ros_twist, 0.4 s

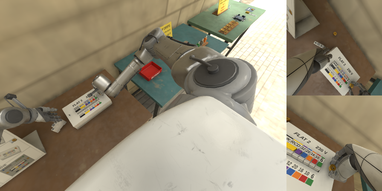R 635 -130 78, 0 1 -100, 100 -4 0, 17, tips 16 33 134, 26 67 136, 7 66 135, -11 45 61. L 617 83 194, 15 -88 -45, -27 -48 84, 40, tips 30 -104 101, 29 -155 104, 5 -166 111, -19 -156 105. Base. Head -43 58. Camera 103 -48 760, 38 -36 -85, -69 -73 0

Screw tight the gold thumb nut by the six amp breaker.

right_twist: {linear: {x: 0.000, y: 0.001, z: 0.001}, angular: {x: 0.00, y: 0.01, z: -1.95}}
right_gripper: {position: 0.002}
right_thumb: {thumb_x: 0.002, thumb_y: 0.000, thumb_z: -0.001}
right_index: {index_x: 0.000, index_y: 0.000, index_z: 0.000}
right_middle: {middle_x: 0.000, middle_y: 0.000, middle_z: 0.000}
right_ring: {ring_x: 0.000, ring_y: 0.005, ring_z: -0.002}
left_twist: {linear: {x: 0.000, y: 0.000, z: 0.000}, angular: {x: 0.00, y: 0.00, z: 0.00}}
left_gripper: {position: 0.040}
left_thumb: {thumb_x: 0.000, thumb_y: 0.000, thumb_z: 0.000}
left_index: {index_x: 0.000, index_y: 0.000, index_z: 0.000}
left_middle: {middle_x: 0.000, middle_y: 0.000, middle_z: 0.000}
left_ring: {ring_x: 0.000, ring_y: 0.000, ring_z: 0.000}
cmd_vel: {linear: {x: 0.000, y: 0.000}, angular: {z: 0.000}}
head: {pan: 0.00, tilt: 0.00}
